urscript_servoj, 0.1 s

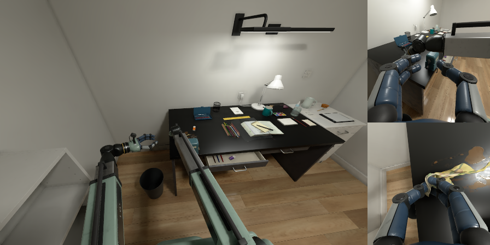R joints -12 83 268 -7 -45 115, 869 -16 779, 62 5 -79, -12 -98 -15, 0, tips 0 -7 146, 12 6 148, -12 5 147. L joints 19 88 56 80 -82 -1, 608 111 997, 44 -88 -17, -89 -45 0, 30, tips 0 24 146, 12 -23 146, -12 -23 146. Torso joints 549. Camera 47 -9 1535, 80 -9 -60, -11 -99 0
servoj([-0.2097, 1.4431, 0.268, -0.1156, -0.7825, 2.0056]) # right
rq_move(255) # right
set_thumb([0.000, -0.007, 0.146]) # right
set_index([0.012, 0.006, 0.148]) # right
set_middle([-0.012, 0.005, 0.147]) # right
servoj([0.3328, 1.5316, 0.056, 1.4000, -1.4327, -0.0199]) # left
rq_move(194) # left
set_thumb([0.000, 0.024, 0.146]) # left
set_index([0.012, -0.023, 0.146]) # left
set_middle([-0.012, -0.023, 0.146]) # left
set_torso([0.549])

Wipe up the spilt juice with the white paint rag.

servoj([-0.2224, 1.4483, 0.268, -0.1064, -0.7764, 1.9991]) # right
set_thumb([0.000, 0.005, 0.141]) # right
set_index([0.012, -0.005, 0.143]) # right
set_middle([-0.012, -0.003, 0.143]) # right
rq_move(193) # left
set_thumb([0.000, 0.025, 0.145]) # left
